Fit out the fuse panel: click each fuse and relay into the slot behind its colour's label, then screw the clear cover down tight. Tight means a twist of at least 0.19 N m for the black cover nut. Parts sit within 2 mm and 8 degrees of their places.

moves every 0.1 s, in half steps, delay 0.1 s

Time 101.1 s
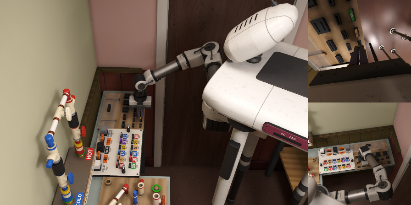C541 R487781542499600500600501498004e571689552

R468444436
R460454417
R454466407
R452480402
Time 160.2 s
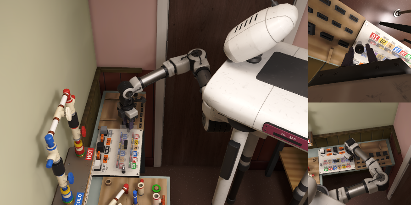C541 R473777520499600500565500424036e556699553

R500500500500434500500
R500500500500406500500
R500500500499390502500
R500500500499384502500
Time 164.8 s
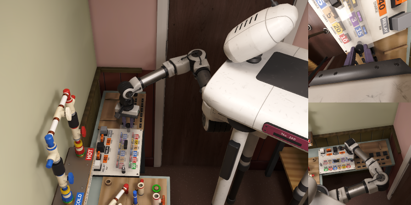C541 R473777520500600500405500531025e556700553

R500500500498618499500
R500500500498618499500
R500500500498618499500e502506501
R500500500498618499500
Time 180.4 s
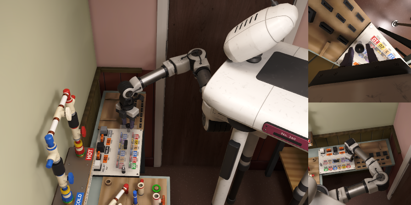C541 R473776520499600500581500441037e556698553

R502480529500484500500
R502488549500458500500
R503494564500432500494
R506498575500414500500
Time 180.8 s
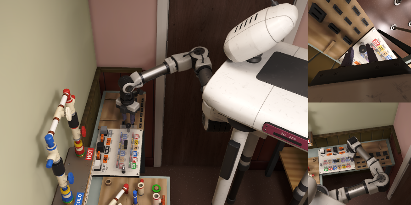C541 R473772526499600500588500453037e559696553

R507500577500404500500
R507504580500398500500e521520503
R506504579500392500500
R505506581500388500500
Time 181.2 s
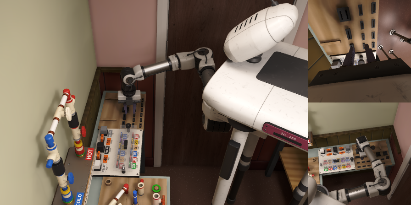C541 R475772542500600499599500516031e563699553

R505506581500386500500
R506508579502384501500
R506508579502382501500
R506508579502380501500
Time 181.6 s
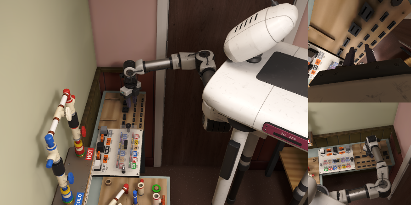C541 R476774558500600499557501582031e565702554

R505510581500382500500
R505512581500384500500
R506512579502384501500
R505512576502386501500
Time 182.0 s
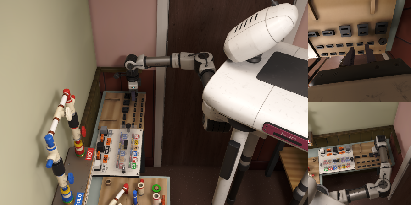C541 R477776575500600499477501597031e564704554

R505514572502392501500
R504518562500398500500
R502518549500402500500
R501514531500408500500
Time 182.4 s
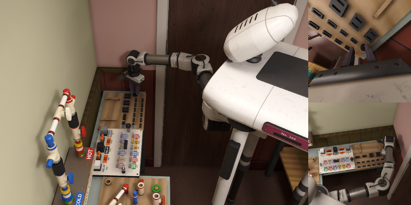C541 R478779590500600500416500554031e560708554

R501512514502420501500
R502506505502450501500
R501502503
hold
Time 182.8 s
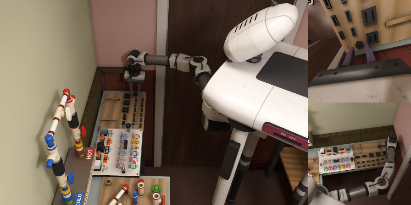C541 R478781594499600500400499503031e559709553

R500500500
R500502500
R500516500
R501532498
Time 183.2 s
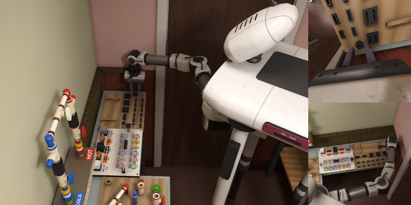C541 R478782594499600500400499502031e559709553

R501534498
R500526500500500500469
R498512499
hold
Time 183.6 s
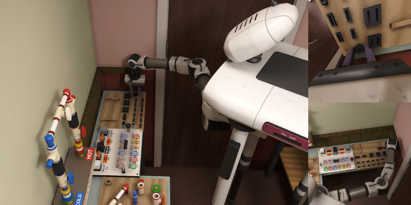C541 R478788594499600500400499502031e558712553

hold
hold
hold
R500498500
R500488500
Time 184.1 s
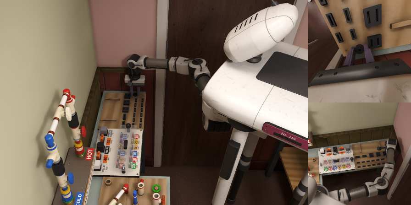C541 R478788594499600500400499502026e558713553

R500474496500498500500
R499464477500490500500
R499462453498480499500
R496464422498468499500
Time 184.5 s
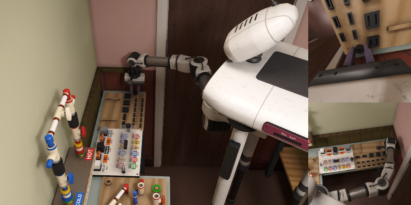C541 R478782591499600500400499498026e560710553

R496468401498458499500
R496474390500452500500
R495476387500450500500e521486500
R494480384498448499500e512492500
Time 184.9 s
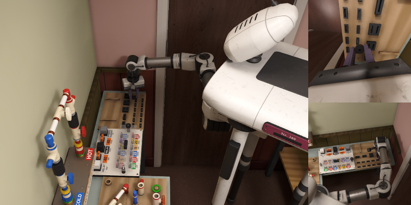C541 R477776571499600501405500468026e565705554

R494482384498446499500
R494484384498444499500
R494484384498442499500
R493488386498440499500
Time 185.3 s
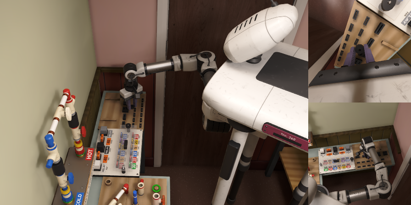C541 R476772547500600500425500434026e567703554

R493488386498438499500
R494490384500438500500
R494490384500440500500
R493492386498440499500
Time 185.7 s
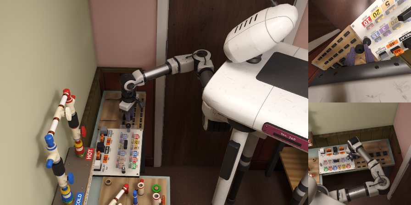C541 R475770523500600501460500408026e561701553

R493492386498438499500
R493492386500440500500
R493494386499440502500
R493496386497442501500
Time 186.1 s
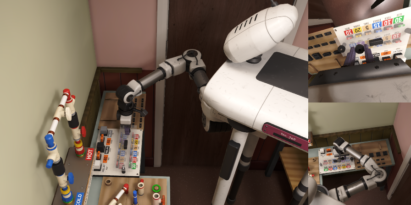C541 R474768500500600501502501400026e549699552

R494498384498444499500e417510476
R494500384500446500500
R494502389500446500500
R495506396500450500500
